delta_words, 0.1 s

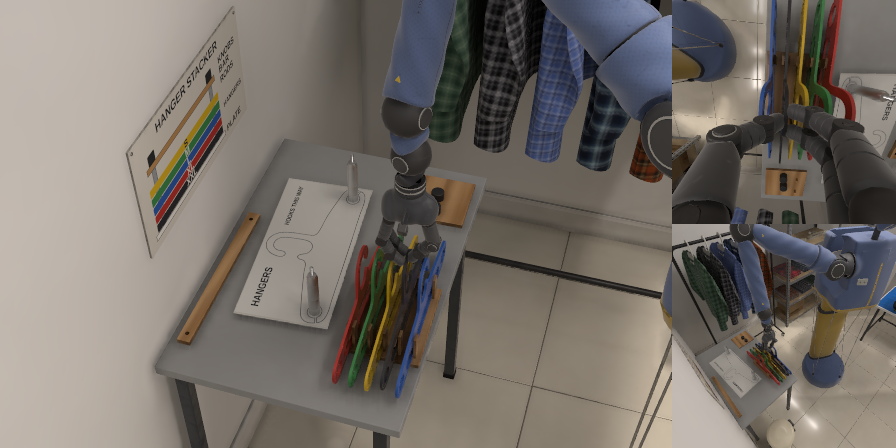R 97 1500 1415, 0 100 0, -96 0 29, 0, tips 0 -9 175, 15 12 176, -15 13 177. Base. Camera 2504, -2 71 71, 100 3 0

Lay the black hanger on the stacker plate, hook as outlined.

R right 1 up 31 away 2 tipaway 0t500522488i500482491m500485493 B500500500
